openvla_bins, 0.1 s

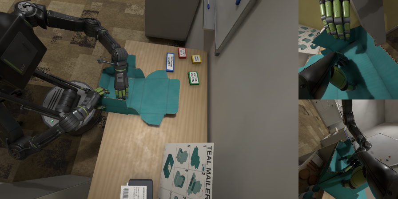R -241 -1 853, 51 4 86, 7 -100 1, 56, tips 12 10 125, 21 82 125, 4 82 125, -12 82 122, -28 85 109. L -172 -56 956, -3 38 93, 0 -93 38, 69, tips 15 -3 124, 21 -88 125, 4 -86 124, -13 -90 121, -27 -90 109. Base. Camera 1689, 4 -37 -93

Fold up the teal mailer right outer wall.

128 124 131 126 129 129 140 128 128 128 128 128 128 128 128 128 128 128 128 128 128 128 128 128 128 128 128 128 181 128 128 128 128 128 128 128 128 128 128 128 128 128 128 128 128 128 128
